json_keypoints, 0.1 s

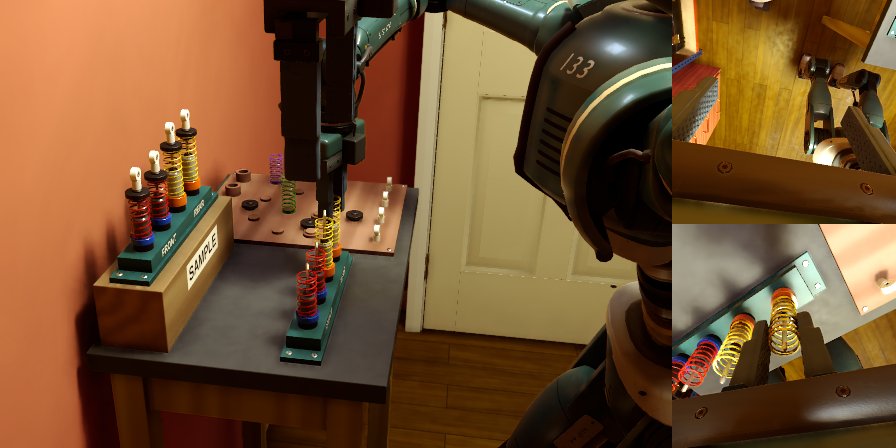R 408 -135 104, 0 0 -100, -31 -95 0, 25. L 316 366 388, 0 0 -100, 0 -100 0, 110. Base. Camera 218 835 547, 17 -89 -43, -98 -19 1
{"right": {"points": [407.5, -134.8, 223.6, 414.7, -114.1, 103.6, 400.8, -156.5, 103.7]}, "left": {"points": [316.2, 365.5, 508.2, 316.4, 300.6, 388.2, 316.2, 430.5, 388.2]}, "base": [0.0, 0.0, 0.000]}

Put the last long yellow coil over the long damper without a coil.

{"right": {"points": [407.4, -134.8, 213.6, 414.1, -115.9, 93.6, 401.4, -154.7, 93.7]}, "left": {"points": [316.1, 365.5, 508.2, 316.3, 300.6, 388.2, 316.1, 430.6, 388.2]}, "base": [-0.2, 0.0, 0.000]}
